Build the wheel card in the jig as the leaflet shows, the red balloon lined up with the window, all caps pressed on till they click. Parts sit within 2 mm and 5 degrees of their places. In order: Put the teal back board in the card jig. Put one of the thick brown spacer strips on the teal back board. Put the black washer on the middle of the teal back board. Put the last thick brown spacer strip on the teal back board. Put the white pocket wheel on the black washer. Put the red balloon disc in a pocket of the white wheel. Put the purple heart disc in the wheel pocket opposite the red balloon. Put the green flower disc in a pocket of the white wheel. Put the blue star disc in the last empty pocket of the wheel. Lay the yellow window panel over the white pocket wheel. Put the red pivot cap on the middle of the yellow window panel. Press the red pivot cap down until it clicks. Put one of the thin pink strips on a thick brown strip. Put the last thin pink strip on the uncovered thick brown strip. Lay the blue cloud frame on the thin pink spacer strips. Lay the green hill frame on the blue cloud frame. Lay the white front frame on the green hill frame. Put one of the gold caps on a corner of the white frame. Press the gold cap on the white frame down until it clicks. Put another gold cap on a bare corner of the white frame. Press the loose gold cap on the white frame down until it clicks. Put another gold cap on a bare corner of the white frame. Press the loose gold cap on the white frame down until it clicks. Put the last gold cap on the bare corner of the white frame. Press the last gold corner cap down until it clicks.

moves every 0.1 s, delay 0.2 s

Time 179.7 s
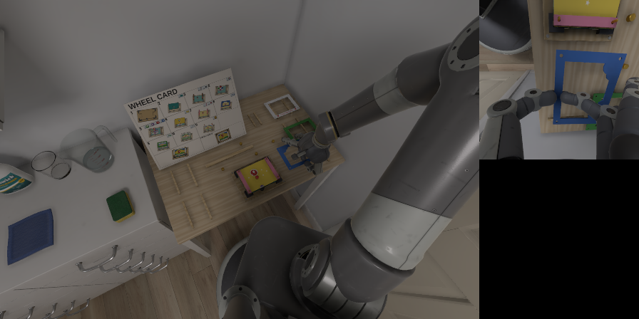C562 R550696346497600508458491591005t500484658i530618663m500512660r470613666e564538301 E520562

R449500475499498501500
R452500476
R458501479
R464502482500499500500
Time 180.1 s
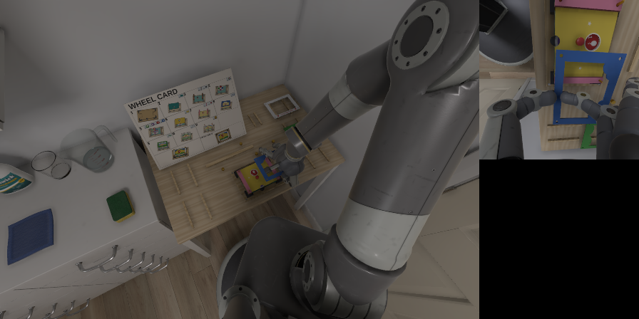C562 R528696335496600508457491590005t500484658i530618663m500512660r470613666e545534300 E520562

R475506488
R486511493
R495509497
R499503499
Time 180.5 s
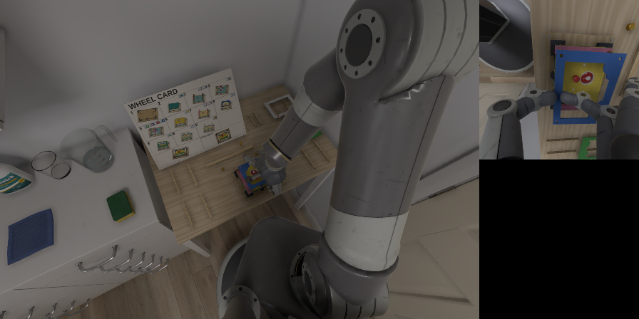C562 R518699330497600508456491589005t500484658i530618663m500512660r470613666e532535301 E520562

hold
hold
R500503501499499500500
R500505501
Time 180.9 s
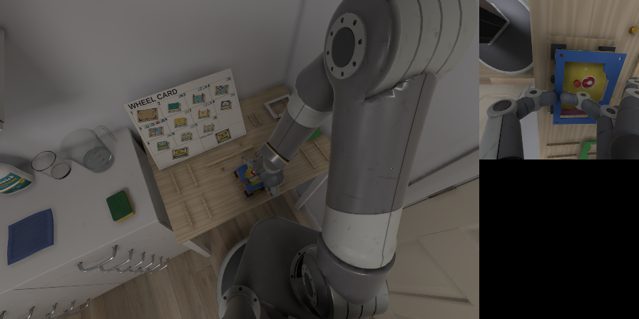C562 R518700330496600508456491589005t500484658i530618663m500512660r470613666e531535302 E520562

R500507500
R500508500
R500508500500500499500
R500507501
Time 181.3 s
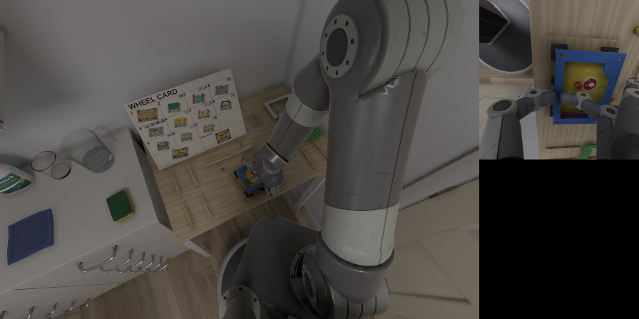C562 R518703330496600507455492589005t500484657i530618663m500512660r470613666e530537305 E520562

R500504500
hold
hold
hold
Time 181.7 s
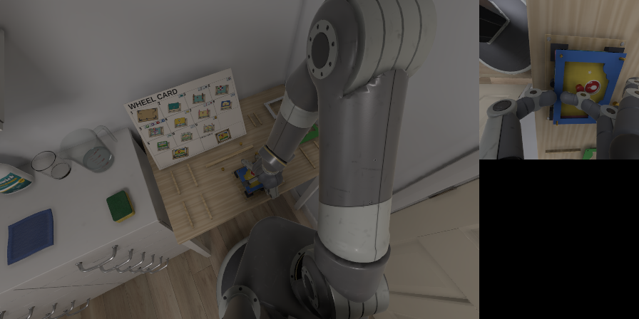C562 R518705330497600507455493589005t500484658i530618663m500512660r470613666e528539306 E520562

Rt500501500
R500501500t500501500m500499500
R500500500t500499500m500501500
R500499500t500497500m500502500
R500497500t500496500m500504500
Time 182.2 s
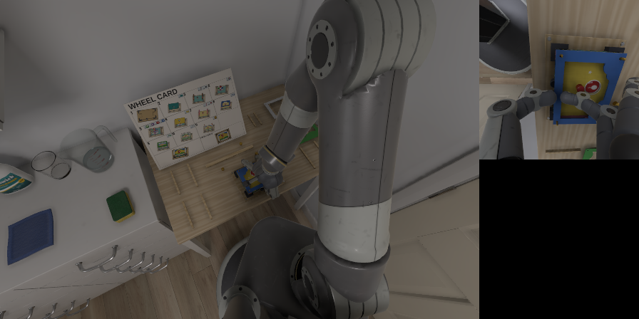C562 R518705330497600507455493589005t500484658i530618663m500512661r470613666e528539306 E520562

R501493501t500495500i500501499m500507500r500502498
R502486503t500497500i500504497r500506495
R505482508i500505496r500509493
R513487523r500509493e536497499
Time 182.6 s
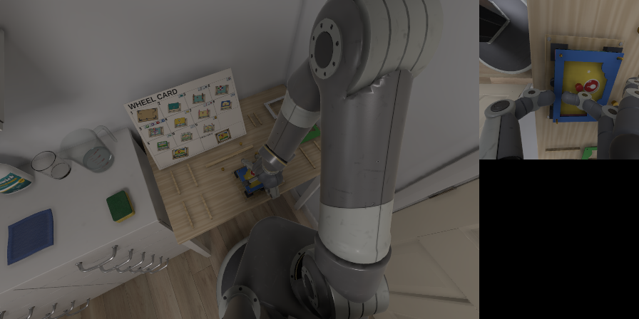C562 R518702331497600507455493589014t500480658i530618663m500517661r470614666e531536304 E520562

R522494539499500500500i500504497m500500499r500506495e542507511
R528499550e540513516
R530500554499500500500e537517518
R530500555r500501499e533519517
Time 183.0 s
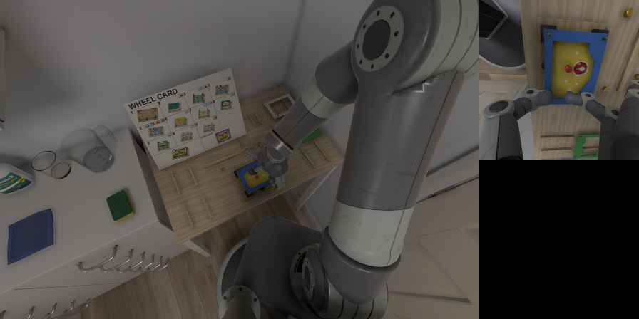C562 R525697343498600506455493589017t500479657i530623659m500519660r470623658e547538306 E520562

R531500555500500500500i500501499r500501499e529520517
R531500555
R531499555500500500500
R530500555
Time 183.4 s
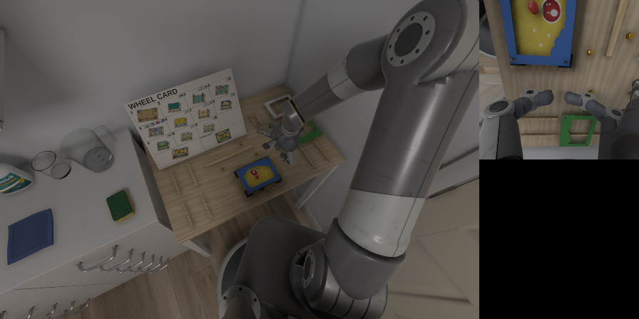C562 R539698368498600505455495589017t500479658i530624657m500519660r470624657e561547314 E520562

R530500555500501499500
R529500553
R527502549500500499500
R523509540
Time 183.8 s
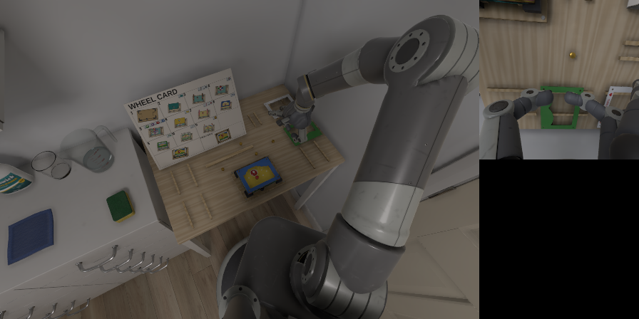C562 R554698395498600503456496590017t500479658i530624657m500519660r470625657e568560322 E520562

R518515530
R510518518
R503517508
R500510502
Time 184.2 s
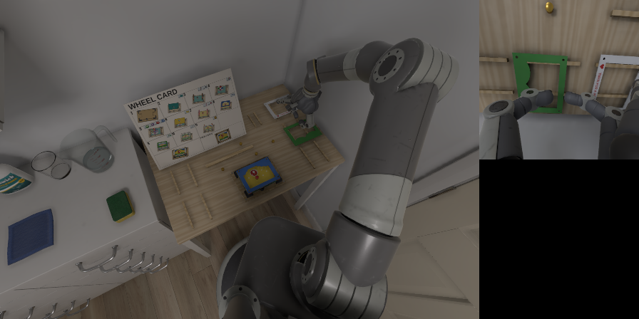C562 R563703408498600502455497589017t500479658i530625657m500519660r470625657e570573329 E520562

hold
hold
hold
R500505500500501500500
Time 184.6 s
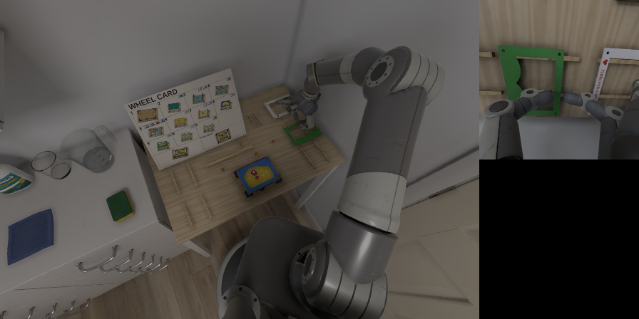C562 R563706409499600503455496589017t500479658i530625657m500519660r470625657e570575330 E520562

R501511499500502500500
R501512499
R501510500
R500505500
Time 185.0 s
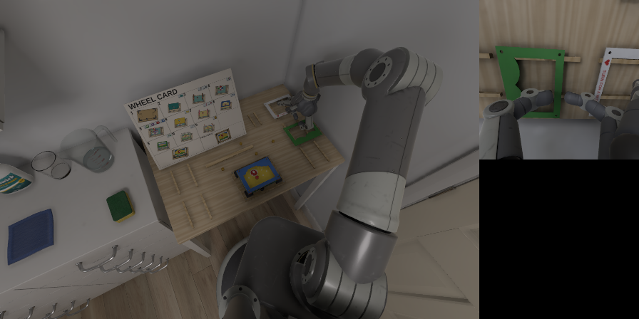C562 R563710409499600503457497590017t500479658i530625657m500519660r470625657e570577331 E520562

R500502500
hold
hold
R500500500t500504500m500496500
R500501500t500505500
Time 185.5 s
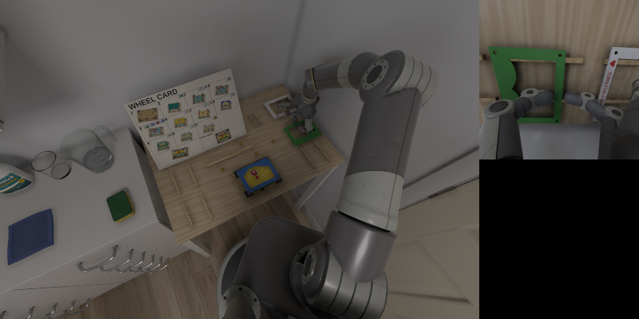C562 R563711409499600503457496590016t500479658i530625657m500519660r470625657e570578332 E520562

Rm500495500
Rt500504500m500495500
Rt500503500m500495500
Rt500503500m500495500
Rt500500499i500499501m500498499r500499501
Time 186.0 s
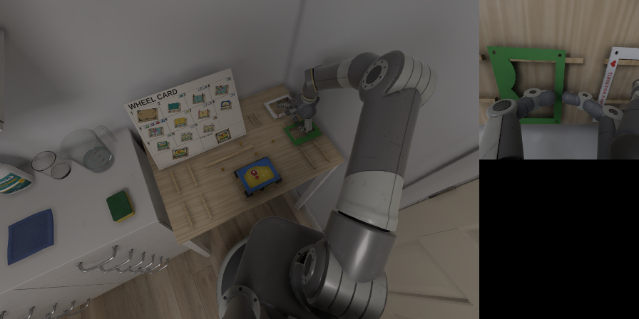C562 R563711409499600503457496590007t500483658i530625657m500514660r470625657e570578332 E520562

Ri500495504m500498498r500495504
R500499500i500493506r500493506
R500496500t500502499i500492506m500497498r500493506
R500489500i500494505m500497499r500493505
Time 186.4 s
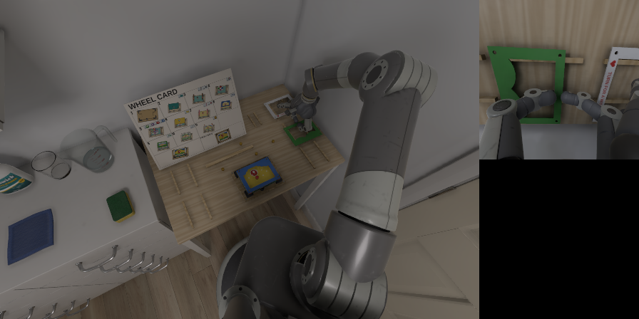C562 R563711409499600503457496590007t500483658i530620661m500513660r470620661e570578332 E520562

R499483498
R494474493i500497502r500496503
R486470485
R474474473
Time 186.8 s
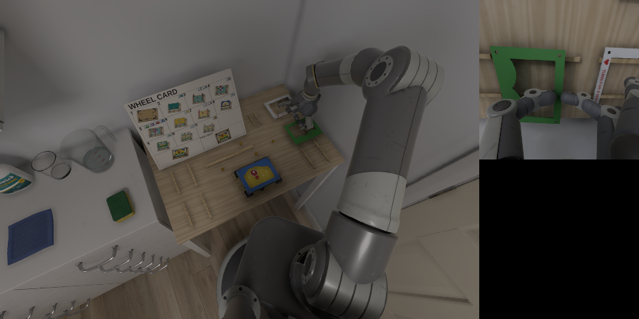C562 R561702407499600504457496590006t500483658i530614665m500513660r470614665e570572329 E520562

R464483462
R460492458
R458498456e483476486
R458500456
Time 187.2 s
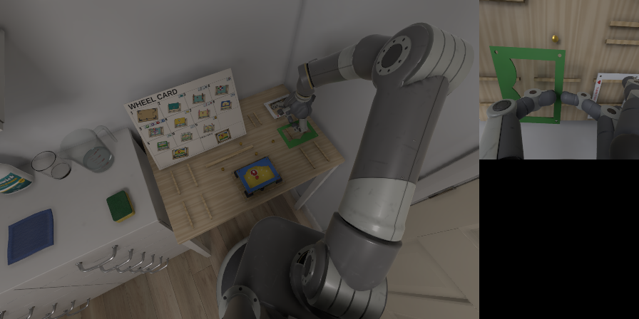C562 R548696393499600504457496590006t500483658i530613665m500513660r470613666e563557322 E520562

R458500456
R459500456
R459500456499499500500
R461500458
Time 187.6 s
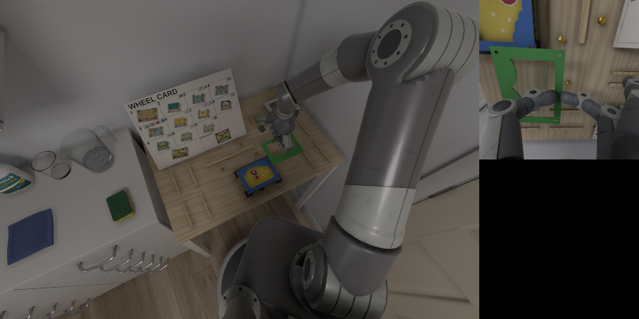C562 R526696371499600504457496590006t500483658i530613665m500513660r470613666e553547316 E520562

R464500462
R469501467
R475503473
R484508483
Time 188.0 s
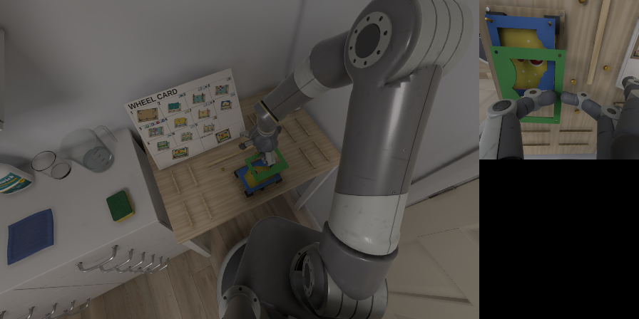C562 R511696355499600504456496590006t500483658i530613665m500513660r470613666e541542311 E520562

R492512491
R497508497
R499502500
hold
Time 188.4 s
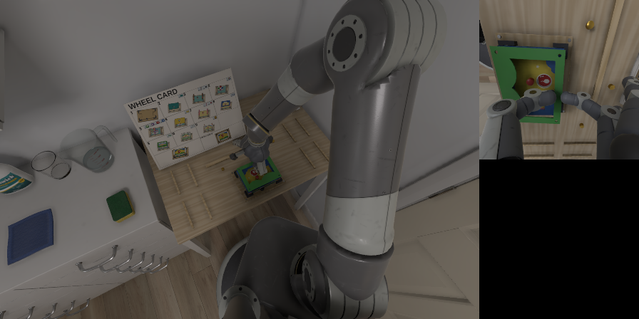C562 R507700351499600503456497590006t500483658i530613665m500513660r470613666e536543312 E520562

hold
R500502501498499499500
R500505501496499498500
R500507500
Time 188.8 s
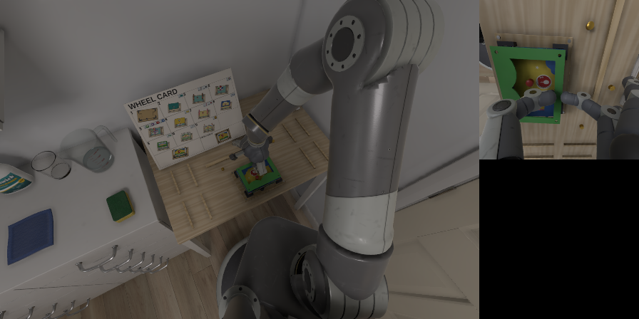C562 R507700351500600502456498590006t500483658i530613665m500513660r470613666e536543313 E520562

R500507500
R500506499
R500506500
R500504500
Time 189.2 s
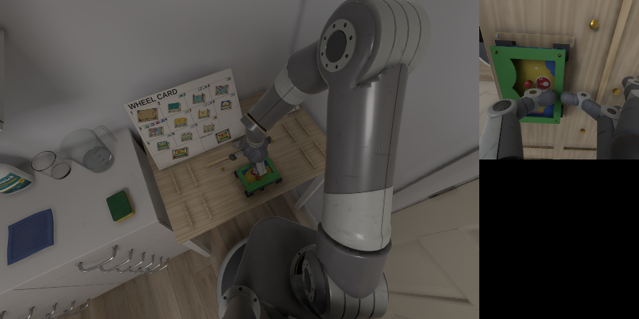C562 R507703351501600500455501589006t500483658i530613665m500513660r470613666e535546316 E520562

hold
hold
hold
R500501500t500502499i500500501m500498499
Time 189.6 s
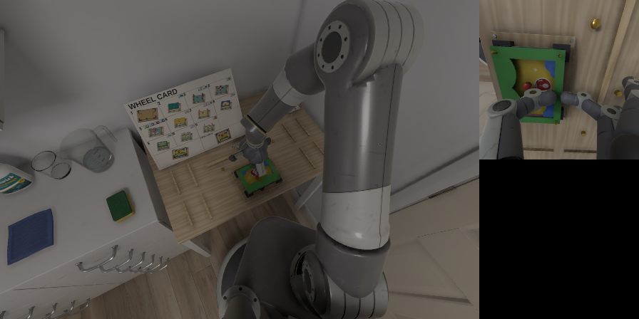C562 R507704351501600500455501590006t500483658i530613665m500513660r470613666e535547316 E520562

Rt500501500i500500501m500499500
R500500500t500499500i500499500m500501500
R500499500t500497500i500499500m500502500
R500497500t500496500m500504500
R500493500t500496500i500505496m500506500r500504497
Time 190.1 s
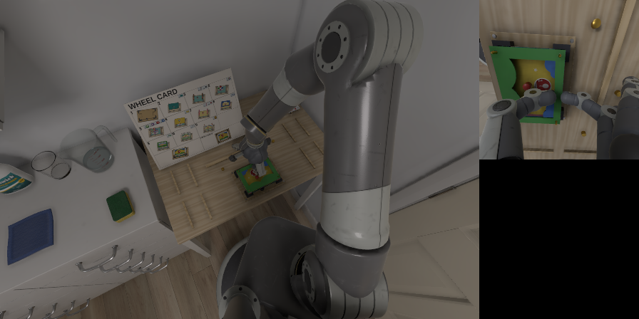C562 R507704351501600500455501590007t500483658i530613667m500513660r470613666e535547316 E520562

R501486501i500508494r500508494
R503479503t500499500i500509493m500503500r500509493
R508476513i500507494r500507494
R515476526i500505496r500505496
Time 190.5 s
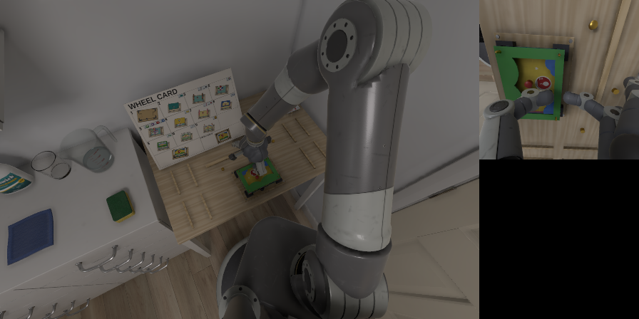C562 R508699352501600500455500590016t500479658i530618662m500518660r470618663e537543312 E520562

R522484539
R528493547500501501500
R530499550
R530500551501500500500
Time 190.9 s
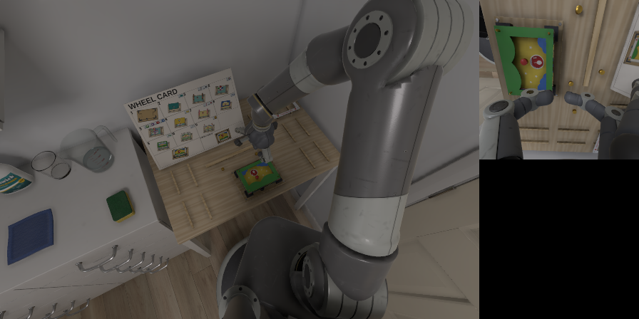C562 R515691365500600500456500590017t500479658i530625657m500519660r470624657e546544314 E520562

R530500551502500500500
R529500550
R529500550
R530500551502500501500e517528518
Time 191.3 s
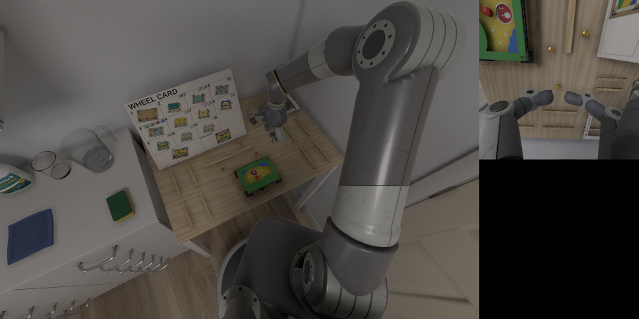C562 R529691388500600501456499590017t500479658i530625657m500519660r470624657e554554321 E520562

R530501551e516530517
R529503549502500500500e511534519
R526510545e506537519
R523517540502500500500
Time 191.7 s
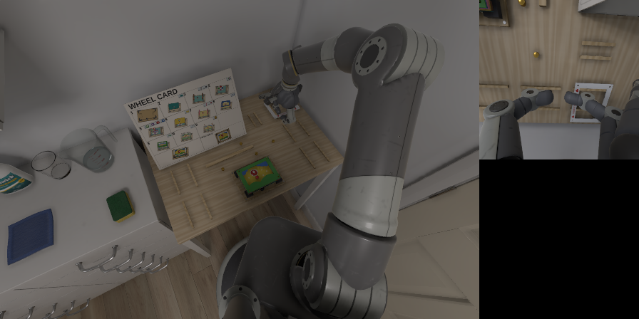C562 R544691413499600502456498590017t500479658i530625657m500519660r470624657e560568330 E520562

R516523529
R510526518
R504524509
R501518503
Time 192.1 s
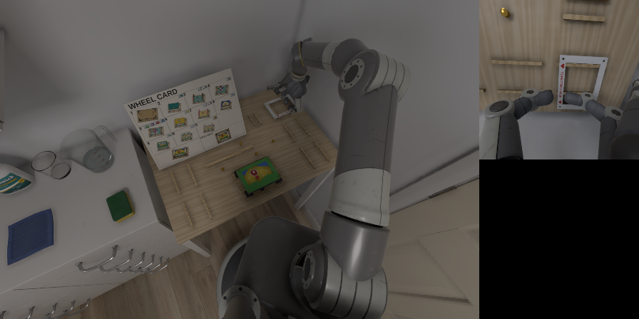C562 R551699425498600502456497590017t500479658i530625657m500519660r470624657e560585337 E520562

R500510500
hold
R500500500
hold
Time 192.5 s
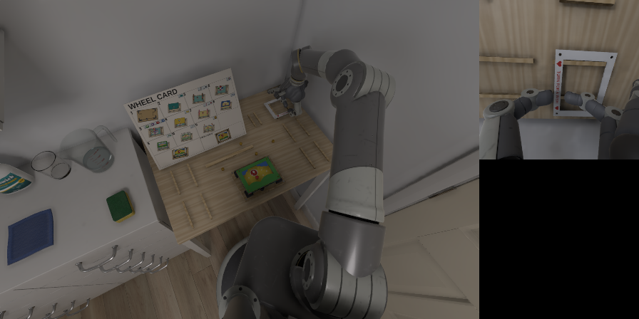C562 R552706427498600503456496590017t500479658i530625657m500519660r470624657e560589339 E520562

hold
R501505499
R501510499500501500500
R501512499
R500510500
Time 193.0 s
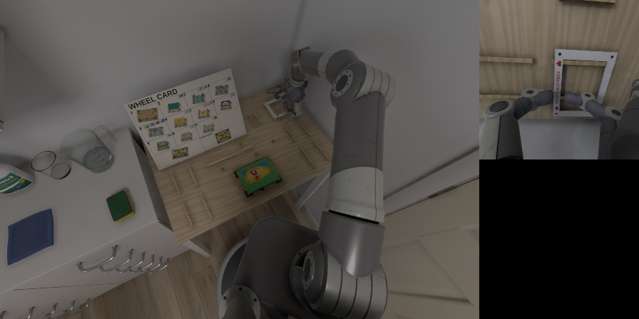C562 R552707427499600503456496590017t500479658i530625657m500519660r470624657e561590339 E520562

R500505500
R500501500
R500500500
hold
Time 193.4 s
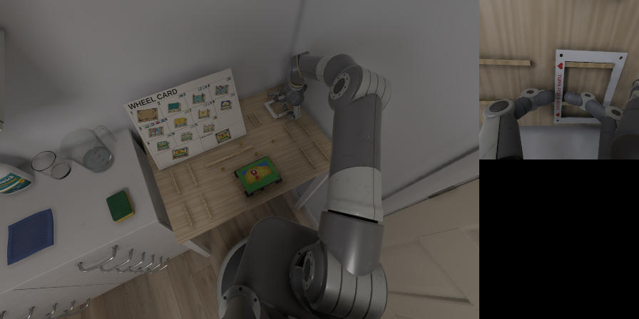C562 R552711427499600503457496590017t500479658i530625657m500519660r470624657e560592339 E520562

Rt500505500m500496500
R500501500m500495500
Rt500505500m500495500
Rt500504500m500495500
Rt500504500m500495500
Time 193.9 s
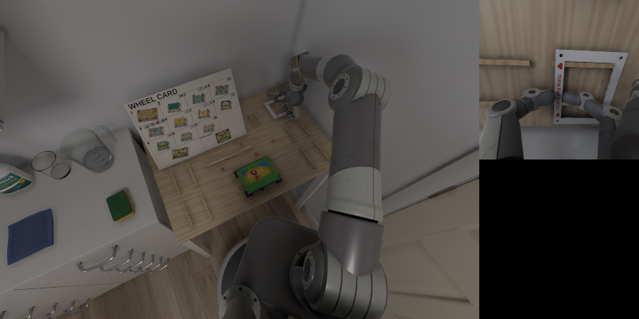C562 R552711427499600503457496590008t500483658i530625657m500514660r470624657e560592339 E520562

Rt500501500m500498500
Rt500500499i500498502m500497498r500499501
Rt500500498i500495504r500497503
Ri500494505r500495504
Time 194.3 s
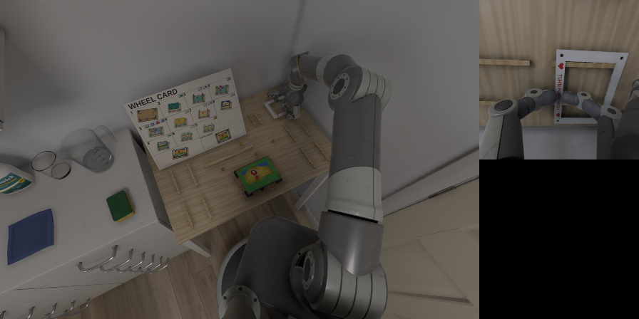C562 R552711427499600503457496590006t500484658i530624658m500513661r470624657e560592339 E520562

R500498500r500495504
R500495500i500494504m500498499
R500490499i500494504r500495504
R499484498
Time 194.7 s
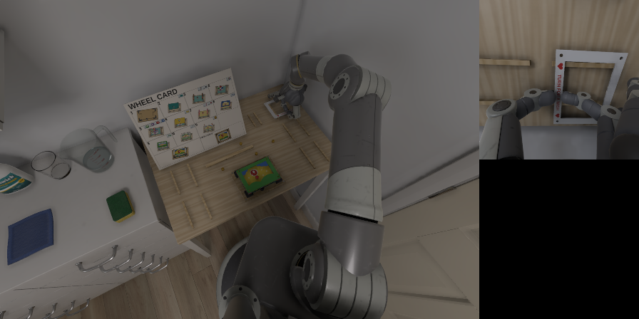C562 R552710427499600503457496590006t500483658i530617663m500513660r470619662e560591339 E520562

R497475492
R494471483
R490474469
R485482456
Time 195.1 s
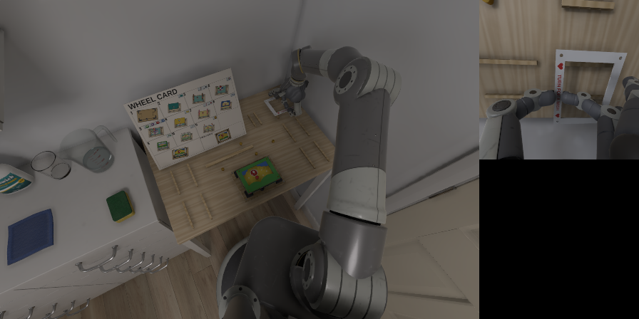C562 R550699421499600504457496590006t500483658i530614665m500513660r470615665e561581336 E520562

R482490449
R481496446
R481500444e498468479
R481501444
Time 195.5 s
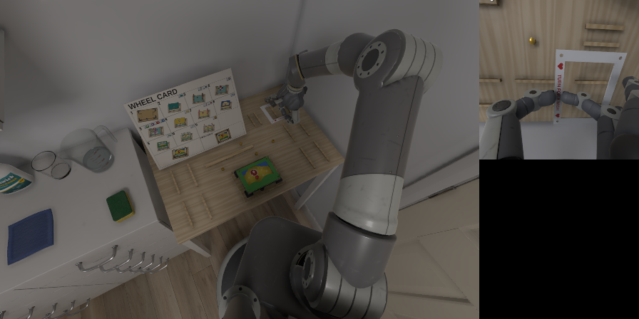C562 R543695402499600504457495590006t500483658i530614665m500513660r470615665e560561326 E520562

R480500444
R480500444
R480500444499499500500
R481500444
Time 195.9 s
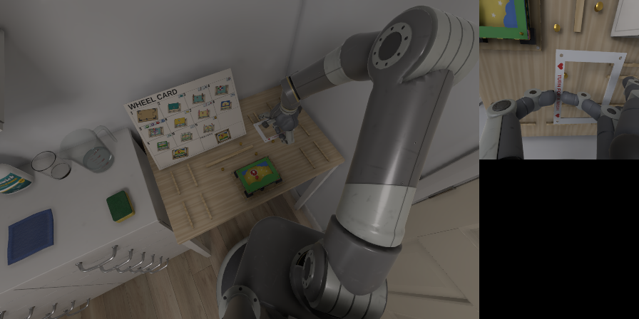C562 R533696373499600504457495590006t500483658i530614665m500513660r470615665e556549316 E520562

R481500445
R481501445
R482501448
R483500452
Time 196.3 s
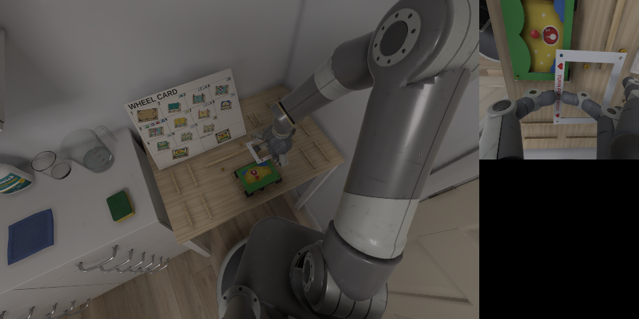C562 R526696352499600504456496590006t500483658i530614665m500513660r470615665e547539307 E520562

R485501459
R488503467
R493508478
R496512489
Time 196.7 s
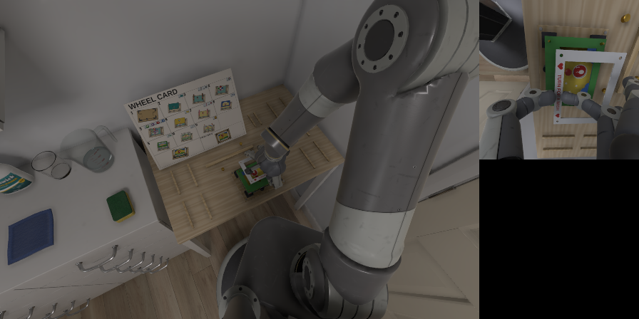C562 R519696333499600504456496590006t500483658i530614665m500513660r470615665e538534301 E520562

R498509496
R500503499i500499501m500497498r500499500
hold
hold
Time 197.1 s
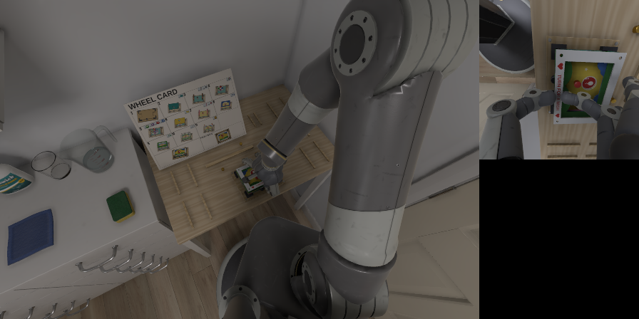C562 R518700330499600504456496590006t500483658i530614665m500513660r470614665e534536303 E520562

R500503500501500501500r500499501
R500505500502500502500
R501506500502499501500
R501506500
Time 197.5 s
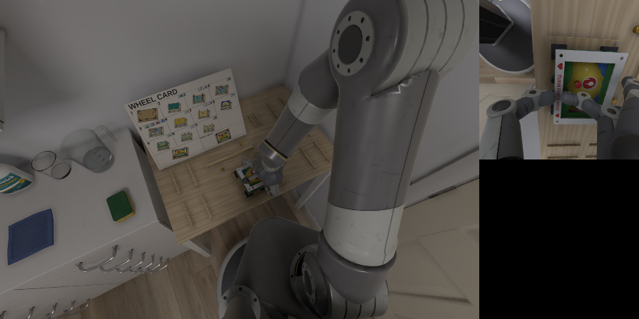C562 R518701330497600505456494590006t500483658i530613666m500513660r470613666e533537304 E520562

R500506500
R500505500
R500503500
hold
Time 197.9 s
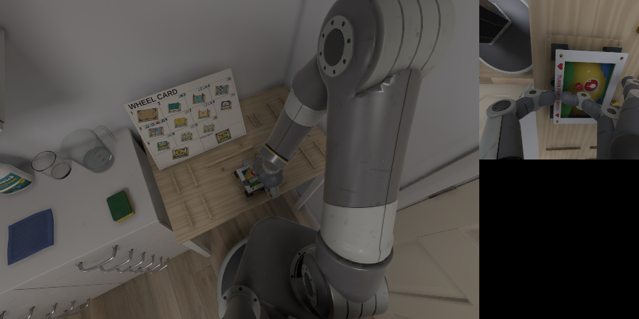C562 R518704330497600506455493589006t500483658i530613666m500513660r470613667e531538306 E520562

hold
Rm500499500
R501501500
R500500500t500499500m500501500
R500499500t500497500m500502500
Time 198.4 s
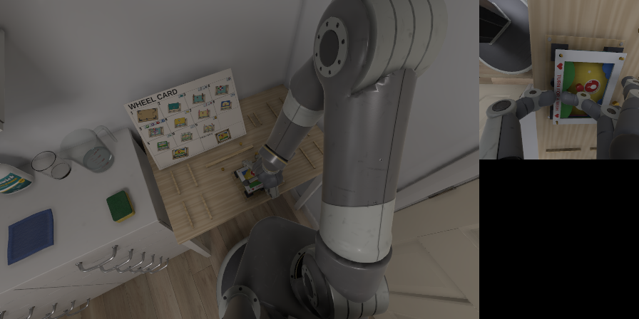C562 R518704330497600506455493589006t500483657i530613666m500512660r470613667e530539306 E520562

R500497500t500496500m500504500
R500493500t500496500i500501499m500505500r500501499
R501487503500501500500t500498500i500506496r500506495
R503484509500503500500i500509493r500509493
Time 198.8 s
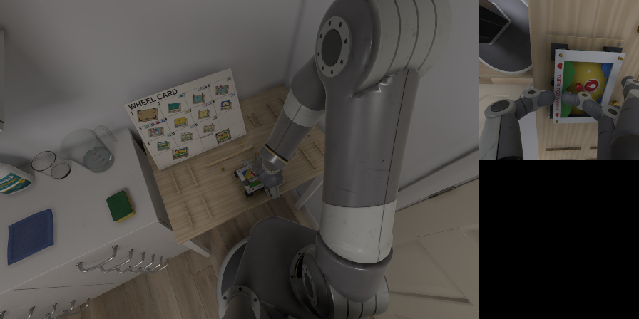C562 R518702330497600506456493589013t500480657i530613666m500516660r470613666e531537305 E520562

R507489525499509500500i500509493r500509493
R510497540498515500500i500506495m500501500r500507495
R513500552498520501500i500504497r500504497
R514500557498524501500r500502498
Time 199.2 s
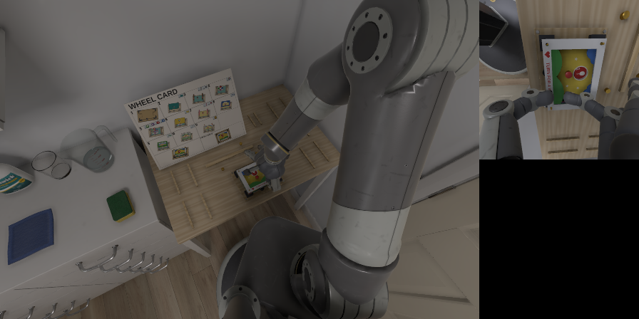C562 R521698341498600505468495595015t500479657i530622659m500518660r470622659e540537305 E520562

R515499558498526500500i500501499r500501499e514519521
R515500557498526500500
R514501555499524500500r500504497
R513502551499520499500i500503497
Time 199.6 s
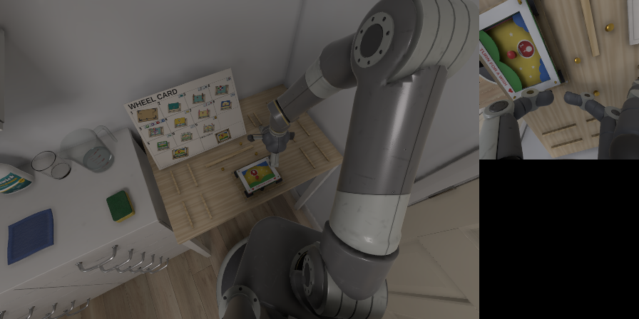C562 R528698369499600501511499599016t500479657i530622659m500518660r470622660e547545314 E520562

R510509540500515499500r500502498
R507516529500510499500
R504519516501504500500
R502517506501501500500
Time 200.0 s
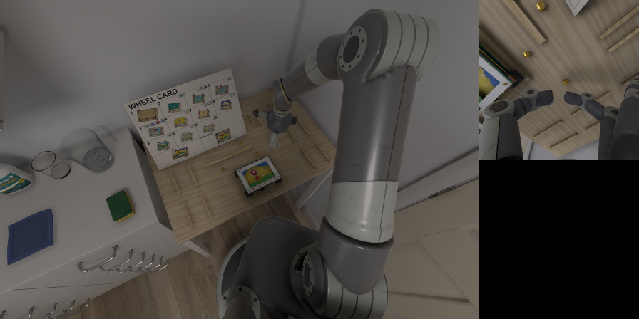C562 R532703385500600499532501595016t500479657i530622659m500518660r470625657e546556324 E520562

R500510500
hold
R500500499
hold
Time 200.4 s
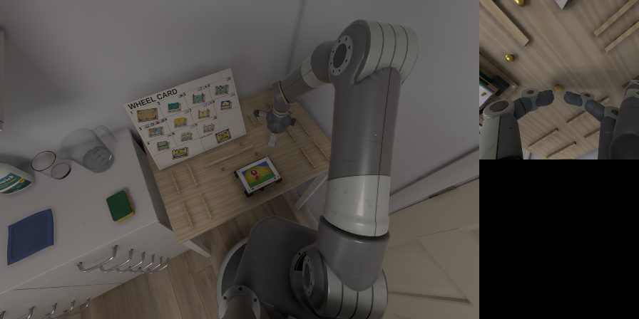C562 R533706386500600500532500595016t500479657i530622659m500518660r470625657e546559327 E520562

hold
hold
R500505499
R500510499500501500500
R500512500
